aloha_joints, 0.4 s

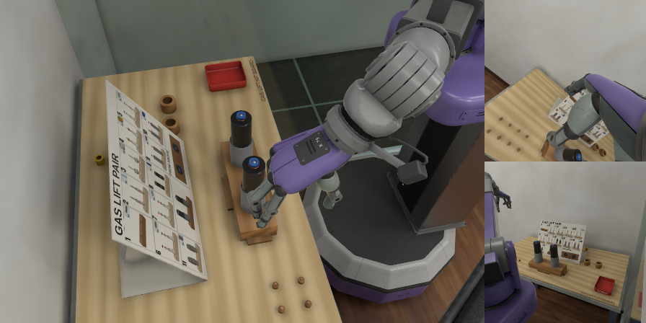R joints -48 108 157 -26 -81 43, 563 475 1177, 0 0 -100, 100 5 0, 87, tips 15 -4 122, 23 98 121, 6 99 123, -9 31 78, -19 32 71. Torso joints 680. Base. Camera 697 779 1709, -12 -60 -79, -98 20 -1
[-0.843, 1.888, 0.157, -0.448, -1.419, 0.751, 0.94, 0.015, -0.004, 0.122, 0.023, 0.098, 0.121, 0.006, 0.099, 0.123, -0.009, 0.031, 0.078, -0.019, 0.032, 0.071, 0.680, 0.000, 0.000, 0.000]

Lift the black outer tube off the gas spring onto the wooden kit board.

[-0.707, 1.833, 0.085, -0.224, -1.224, 0.368, 0.77, 0.015, 0.002, 0.122, 0.024, 0.092, 0.122, 0.007, 0.092, 0.123, -0.009, 0.031, 0.077, -0.018, 0.032, 0.071, 0.680, 0.000, 0.000, 0.000]
